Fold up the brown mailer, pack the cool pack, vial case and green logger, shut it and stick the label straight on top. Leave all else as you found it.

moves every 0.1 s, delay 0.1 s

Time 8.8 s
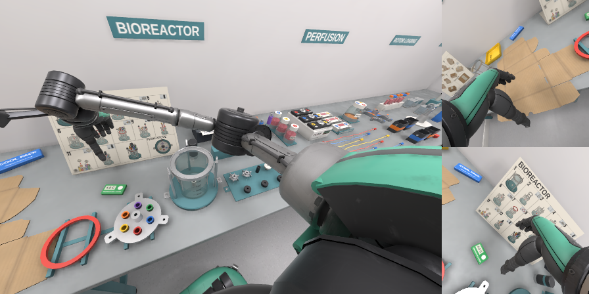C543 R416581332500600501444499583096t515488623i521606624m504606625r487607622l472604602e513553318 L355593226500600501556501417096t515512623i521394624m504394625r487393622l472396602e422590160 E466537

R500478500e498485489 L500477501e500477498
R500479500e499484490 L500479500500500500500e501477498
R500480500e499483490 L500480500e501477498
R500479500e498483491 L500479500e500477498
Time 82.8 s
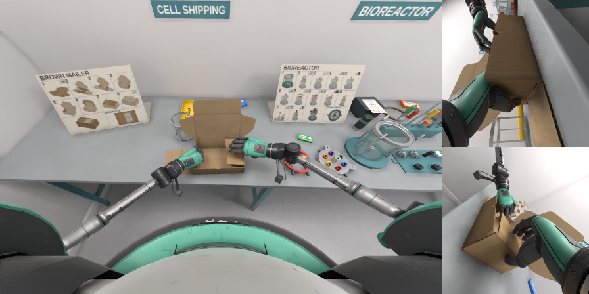C556 R522640339454575548414450496057t514509625i521580626m504581625r488576622l473578609e604583254 L475651345503554584404525487000t511464625i518452625m506454563r490457556l478458551e408593240 E500554

Lt505484495i501509496m500501501l500501500
Lt506474490i503519491m500501502r500500501l501501501
L496515505t508463482i506529482
L496516505504500501500m500501500l501500500
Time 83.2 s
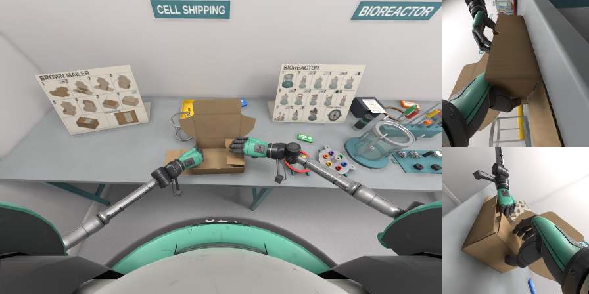C556 R522639339454575548414450496057t514509625i521580626m504581625r488576622l473578609e604583254 L474651345503555584404525486000t511465625i517453624m506455563r490457556l478459551e408593240 E500554

L496517504503500501500t508463482m500500499r500499499
L496517504503499501500
L496518504503499501500
L496519503502500501500
